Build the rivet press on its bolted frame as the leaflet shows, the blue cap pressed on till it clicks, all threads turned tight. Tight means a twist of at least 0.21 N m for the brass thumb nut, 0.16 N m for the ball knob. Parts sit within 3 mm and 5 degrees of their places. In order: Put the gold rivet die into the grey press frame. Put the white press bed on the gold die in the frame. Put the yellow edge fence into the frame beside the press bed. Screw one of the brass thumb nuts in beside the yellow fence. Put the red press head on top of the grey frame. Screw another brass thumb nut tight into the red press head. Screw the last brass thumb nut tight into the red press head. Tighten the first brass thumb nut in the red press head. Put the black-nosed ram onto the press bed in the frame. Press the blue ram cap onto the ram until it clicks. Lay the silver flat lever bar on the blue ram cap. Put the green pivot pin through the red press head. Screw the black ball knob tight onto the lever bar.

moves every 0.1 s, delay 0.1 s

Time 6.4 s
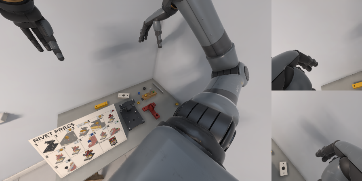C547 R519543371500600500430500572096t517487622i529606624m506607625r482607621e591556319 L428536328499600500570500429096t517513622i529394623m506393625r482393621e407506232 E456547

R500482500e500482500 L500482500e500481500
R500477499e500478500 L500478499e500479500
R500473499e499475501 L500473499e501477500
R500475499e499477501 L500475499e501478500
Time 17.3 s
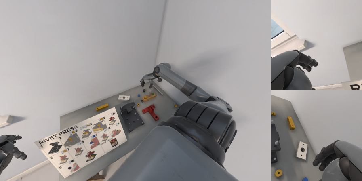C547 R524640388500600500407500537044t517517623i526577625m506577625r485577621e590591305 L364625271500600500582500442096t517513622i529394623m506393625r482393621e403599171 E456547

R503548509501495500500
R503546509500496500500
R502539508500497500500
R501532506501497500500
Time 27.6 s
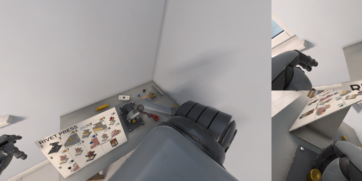C547 R497684331502600499403502474036t517520624i526573625m506573625r485573621e585604293 L364625271500600500582500442096t517513622i529394623m506393625r482393621e404599171 E456547

R500492500t500492500i501508500m500508500r499508500
R500491499t500487500i501513500m500513500r499513500
R500488499t500484500i501515500m500515500r499515500
R500484500500501500500
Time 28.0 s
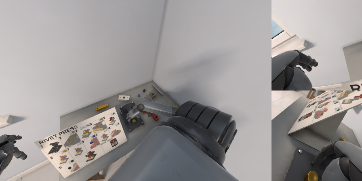C547 R497680331502600499403502474055t517512624i527583625m506582625r484583621e586603293 L364625271500600500582500442096t517513622i529394623m506393625r482393621e403599171 E456547

R500478500500503500500
R500470500499505500500
R501462500499508500500
R500455500499510500500
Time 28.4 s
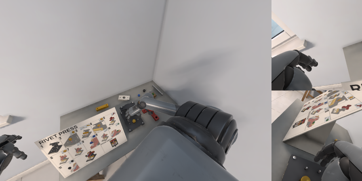C547 R497669331502600498402502480071t517503624i528590625m506590625r484590621e589600293 L364625271500600500582500442096t517513622i529394623m506393625r482393621e404599171 E456547

R500451499498512500500e511492491
R500449500498514500500e509494490
R501449503498516500500e507495492
R501450507498517500500
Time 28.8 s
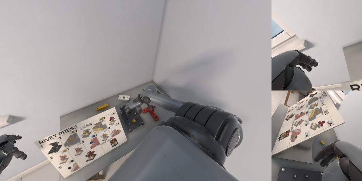C547 R497647332501600496400501500072t517502624i528590625m506590625r484591621e594596289 L364625271500600500582500442096t517513622i529394623m506393625r482393621e403599171 E456547

R502454517498517500500
R503461527498517500500
R504474536498517501500
R505485542499518501500
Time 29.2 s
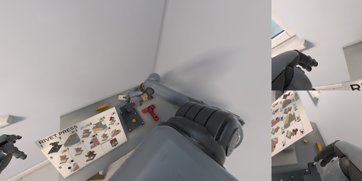C547 R498629341499600493403501525072t517502624i528590625m506590625r484591621e595594290 L364624271500600500582500442096t517513622i529394623m506393625r482393621e403599171 E456547

R504494545499518500500
R502499545499518500500
R497502544499518501500
R493503543499518501500
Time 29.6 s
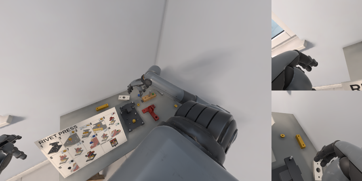C547 R500626360496600491414502551072t517502624i528590625m506590625r484591621e590596297 L364624271500600500582500442096t517513622i529394623m506393625r482393621e403599171 E456547

R488503541500517501500
R483503539500517501500
R477503537500518501500
R473503534500518502500e466511522
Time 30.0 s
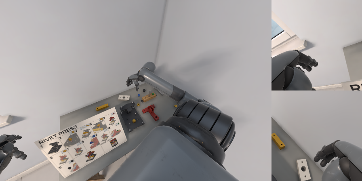C547 R494628378492599490430502571072t517502624i528590625m506590625r484591621e582599307 L364624271500600500582500442096t517513622i529394623m506393625r482393621e403599171 E456547

R470506532500518502500
R468511530500518501500
R470520527500517501500
R474530523501517502500
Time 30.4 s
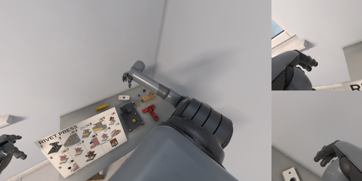C547 R481631391488599492452501587072t517502624i528590625m506590625r484591621e566603316 L364624271500600500582500442096t517513622i529394623m506393625r482393621e403599171 E456547

R481541516501518502500
R488548510501517501500
R494552504501516501500
R497553500501516502500
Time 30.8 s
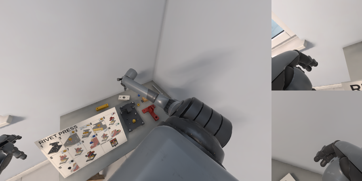C547 R473652398484599496479501598072t517502624i528590625m506590625r483591621e551611314 L364624271500600500582500442096t517513622i529394623m506393625r482393621e403599171 E456547

R499553498500514502500
R500551498500512501500
R500544498501510500500
R500536498501508500500
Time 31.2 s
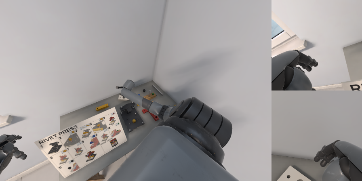C547 R473671398481598498496501600072t517502624i528590625m506590625r483591621e545616309 L364624271500600500582500442096t517513622i529394623m506393625r482393621e403599171 E456547

R499527499501505501500
R499520499500503501500
R500510500
R500503500
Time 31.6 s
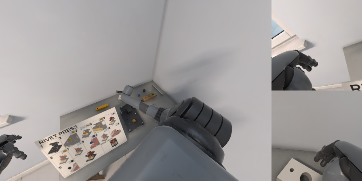C547 R473682398480598500503501600072t517502624i528590625m506590625r483591621e540618307 L364624271500600500582500442096t517513622i529394623m506393625r482393621e403599171 E456547

R501500500
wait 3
Ri500501500m500501500
Rt500496500i500505500m500503500r501494499
Rt500491500i501508500m500508500r502472491
Rt500487499i501513499m500513500r504453468
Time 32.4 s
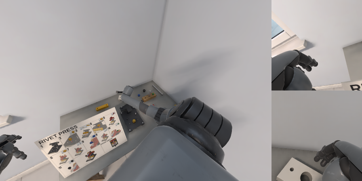C547 R473682398480598500503500600074t517502624i528592625m506591625r484590621e540618307 L364625271500600500582500442096t517513622i529394623m506393625r482393621e403599171 E456547

Rt500489498i501509499m500513499r503458453
Ri501507498r501478457
Ri500503499m500504500r500495475
Rr500499491
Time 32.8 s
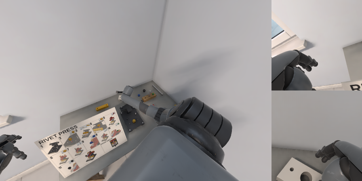C547 R473682398480598500503500600096t516489622i529604624m506605624r487541577e540618307 L364624271500600500582500442096t517513622i529394623m506393625r482393621e403599171 E456547

Rr500500496
hold
Rr500500499
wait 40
R500505499t500511502i500496502m500496500
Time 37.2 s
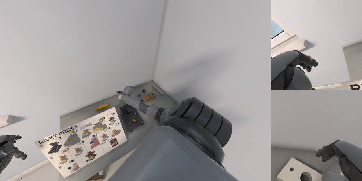C547 R473682398480598500503500600096t516488622i529607623m506607625r487540567e540618307 L364624271500600500582500442096t517513622i529394623m506393625r482393621e403599171 E456547

R500510498501500499500t500512502i499490502m500490500
R500512499i499489502m500489500
R500512500t500506501i499490500m500489500
R500510500t500504501i500502499m500499500
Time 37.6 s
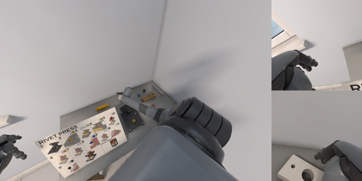C547 R473686398481598501503500600082t516498624i528595627m506598625r487540567e538618306 L364624271500600500582500442096t517513622i529394623m506393625r482393621e403599171 E456547

R500507500t501515501i500500499m500496500r500500498
R500504500t500502500i501505499m500496500r500501500
R500503500t500500499i500497499r500500501
R500502500t500498499i499493499m500495500r500500501
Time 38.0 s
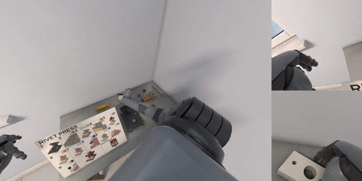C547 R473689397481598501503500600069t517508625i528595626m506593625r487540566e537618306 L364624271500600500582500442096t517513622i529394623m506393625r482393621e403599171 E456547

Ri499492499m500496500
Rt501512500i500498500m500493499r500500499
Rt501524498i500494501m500486498r500500497
Rt502534494i499487500m500482497
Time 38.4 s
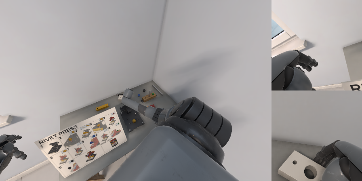C547 R473689398481598501503499600064t517507624i527588625m506587625r487540567e537618307 L364624271500600500582500442096t517513622i529394623m506393625r482393621e403599171 E456547

Rt502535491i499482499m500481496r500500497
Rt502535489i499482497m500476494r500500497
Rt503535489i499482497m500475494r500500497
Rr500500497
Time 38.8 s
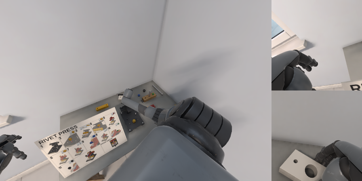C547 R473690397481598501503500600050t517517624i527584625m506583624r487540563e537618306 L364624271500600500582500442096t517513622i529394623m506393625r482393621e403599171 E456547

Ri499484498m500477494r500500497
Rt503532491i499487499m500480496
Rt503527493i499490499m500483496r500501497
R500499500t503522496i500493500m500486498
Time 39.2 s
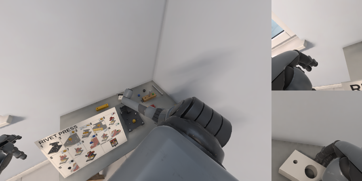C547 R473690397481598501503500600050t516516624i527583625m506582624r487540559e537618306 L364624271500600500582500442096t517513622i529394623m506393625r482393621e403599171 E456547

R500495500t502520497i500494500
R500490499t502519497r500501499
R500482499500499500500e510498502
R500475500500498500500t501522496i500492499m500485497r500501499
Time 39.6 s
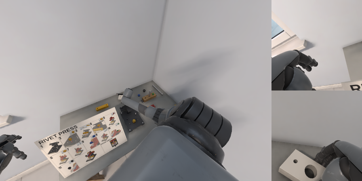C547 R473688397481598501503500600051t517516624i527583625m506582625r487541557e538618306 L365625271500600500582500442096t517513622i529394623m506393625r482393621e403599171 E456547

R500466500500497500500t502527494i499490499m500483496
R500459499500496500500t502531492i499488499m500481495
R501452497500495500500
R503449493499494500500
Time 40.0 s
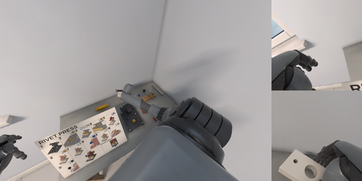C547 R473674397481598501499499600050t518516624i527583625m506582624r486542556e543617307 L364625271500600500582500442096t517513622i529394623m506393625r482393621e403599171 E456547

R507451483499493500500t502530493e526495500
R512458472500492500500t502529493i499489499m500482496e532496494
R517471462500491500500t502527494i499490499
R520482455499491500500t501526494i500491499m500483496
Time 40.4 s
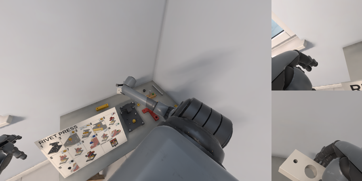C547 R476653390481598499489499599050t518516624i527583625m506582624r486542556e555615306 L365625271501600500582500442096t517513622i529394623m506393625r482393621e404599170 E456547

R521492451499491500500t501524494m500484496
R521498449499491500500t501523495i500492499
R521501449499491500500m500485497
R521502450500492500500e536488464
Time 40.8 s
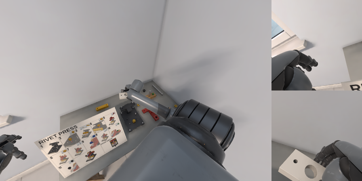C547 R485648370481598496476499597050t517515623i527583625m506582624r486542556e570615294 L364624271500600500582500442096t517513622i529394623m506393625r482393621e403599171 E456547

R521504450500492500500t501524495e536485463
R521508449499491500500
R520516453499492500500
R518526459499493500500
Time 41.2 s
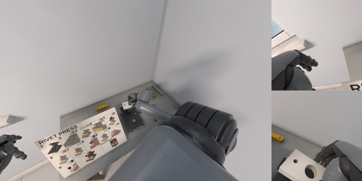C547 R494649348482598494464499593051t517516623i527583625m506582624r486542556e585609277 L364625271500600500582500442096t517513622i529394623m506393625r482393621e403599171 E456547

R513536469499493500500
R508543480499494500500
R504542490499496500500
R502536497500497500500
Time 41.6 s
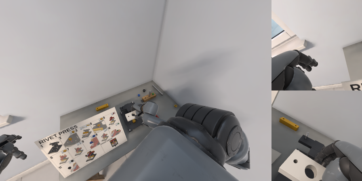C547 R500663335483598492454499589051t517516623i527583625m506582624r486542556e591604265 L364624271500600500582500442096t517513622i529394623m506393625r482393621e403599171 E456547

R501527500500498500500
R500519500500498500500
R500510499
hold
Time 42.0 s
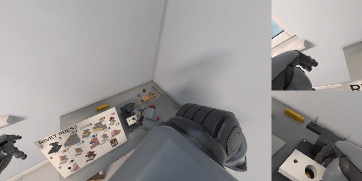C547 R500676333483598491451500587051t517516623i527583625m506582624r486542556e589606264 L364624271500600500582500442096t517513622i529394623m506393625r482393621e403599171 E456547

hold
hold
R499502500501500498500
R499504499502499497500
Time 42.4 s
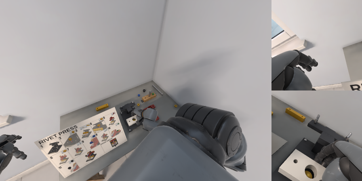C547 R500677333484598491451500587051t517516623i527583625m506582624r486542556e588606264 L364624271500600500582500442096t517513622i529394623m506393625r482393621e403599171 E456547

R499504499502499498500
R500504499
R500504500
R500504500
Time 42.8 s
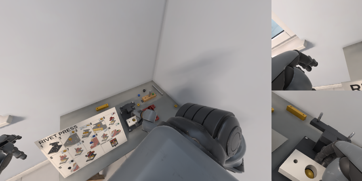C547 R500679333486599493450499587051t517516623i527583625m506582624r486542556e587608263 L364624271500600500582500442096t517513622i529394623m506393625r482393621e403599171 E456547

R500503500
Rt502524495i500492500m500484496
hold
hold
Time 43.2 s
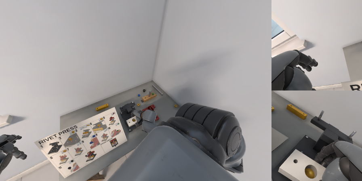C547 R500680333486599493450499587051t517516623i527583625m506582624r486542556e586608263 L364624271500600500582500442096t517513622i529394623m506393625r482393621e403599171 E456547

R500503500
R500507500t502526495i500491500m500483496
R500507500t502526494i500491499
R500506500i500491499
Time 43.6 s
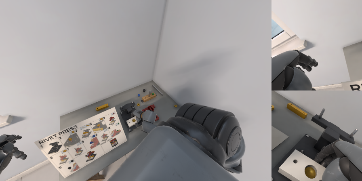C547 R500682333486599493450499587050t517516624i527583625m506582624r486542556e586609263 L364624271500600500582500442096t517513622i529394623m506393625r482393621e403599171 E456547

R500504500t502527494i500491499
R500503500
hold
hold
